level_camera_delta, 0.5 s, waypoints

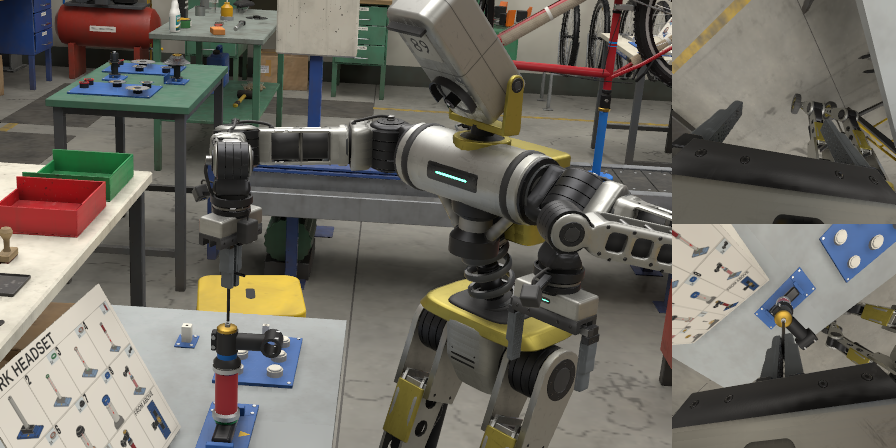R -149 639 1606, 0 100 1, 55 0 84, 4. L 329 631 1309, 0 100 0, -65 0 76, 110. Base. Camera 1662, 1 31 95, 100 -5 0

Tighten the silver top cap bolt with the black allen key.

R499507500500516500498 B500500500
